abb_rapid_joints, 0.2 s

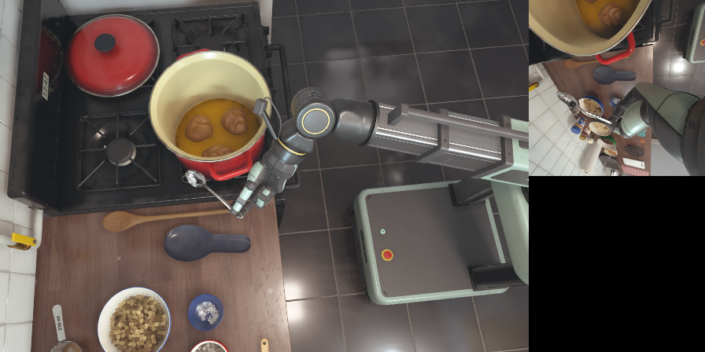R joints 12 101 98 98 41 -74 120, 768 3 287, 70 71 -8, -4 -6 -100, 0, tips 14 40 124, 23 51 126, 5 52 125, -11 43 56. Torso joints 700. Camera 739 177 1059, -4 -29 -96, -100 10 1
MoveAbsJ [12.2,101.4,98.1,98.1,40.9,-74.4,120.4], vmax, fine, tool0;
g_MoveTo 0.0;
Set_thumb [13.9,40.1,123.7];
Set_index [22.8,50.8,125.6];
Set_middle [5.2,52.4,124.7];
Set_ring [-10.7,42.8,55.5];
Set_torso [700.3];

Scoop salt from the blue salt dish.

MoveAbsJ [19.6,102.1,107.5,107.5,46.0,-81.4,122.8], vmax, fine, tool0;
Set_thumb [16.8,57.4,116.4];
Set_index [20.6,40.4,121.1];
Set_middle [5.1,44.0,120.2];
Set_ring [-10.2,42.4,55.7];
